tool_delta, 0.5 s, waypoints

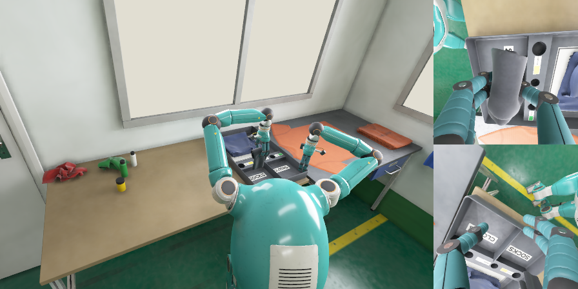R 552 775 1017, 0 100 -1, -42 -1 -91, 59, tips 0 -39 145, 12 37 147, -12 38 147. L 310 742 1060, 4 100 -8, -38 9 92, 15, tips 0 16 145, 12 -17 146, -12 -16 146. Base. Camera 1727, 5 55 83, 100 -8 0

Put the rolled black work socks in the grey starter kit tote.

R500500500500500500501t500500500i500500500m500500500 L492524597507499489485t500494498i500505499m500505499 B500500500
